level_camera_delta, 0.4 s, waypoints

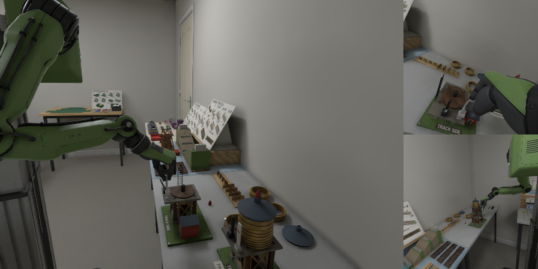R -110 335 682, 8 98 17, 99 -10 10, 0, tips 15 41 125, 17 55 126, 6 44 69, -10 38 61. Base. Camera 524, 1 26 97, 100 -3 0

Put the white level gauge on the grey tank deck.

R500504500500499501500t501510497i501490497m500500500r500500500
